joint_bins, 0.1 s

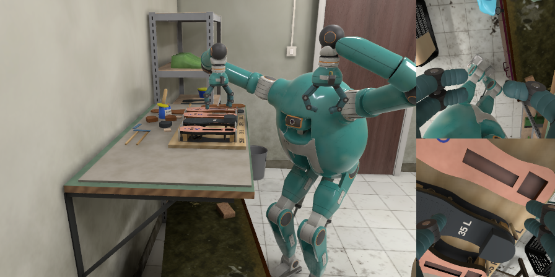R joints 124 92 -62 124 120 -104 -102, 379 -256 131, 0 0 -100, -97 22 0, 91, tips 0 -55 146, 12 53 147, -12 54 146. L joints 128 92 -55 116 -54 115 15, 367 273 199, 0 0 -100, 65 -76 0, 35, tips 0 27 130, 12 -26 131, -12 -26 131. Torso joints 372. Base. Camera 1284 868 466, -57 -76 -33, -80 60 -1

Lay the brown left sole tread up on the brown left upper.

127 134 128 127 128 128 146 185 128 128 128 128 128 128 128 128 128 128 128 128 128 128 128 128 71 128 128 128 128 128 128 128 128 128 128 128 128 128
